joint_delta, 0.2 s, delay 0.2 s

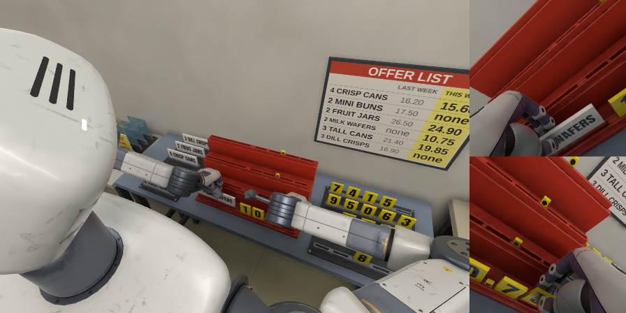R joints 68 42 -97 122 -156 82 -85, 478 -123 888, 3 0 -100, 99 -10 3, 2, tips 15 37 125, 25 53 126, 7 55 125, -10 42 59, -22 40 54. L joints 70 48 -103 125 18 -76 92, 479 151 887, 11 3 -99, -99 1 -11, 1, tips 15 -39 124, 24 -55 125, 6 -55 125, -10 -42 56, -22 -41 51. Torso joints 743. Base. Camera 25 -206 1571, 64 37 -67, 44 -90 -8

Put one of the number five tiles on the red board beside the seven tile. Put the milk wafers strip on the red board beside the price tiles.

R490497493490486492504498t501508498i498496499m500497499r500499501l500500500 L491497497493489504504499t501484494i498508497m500508496r500500500l500500500 B500500500
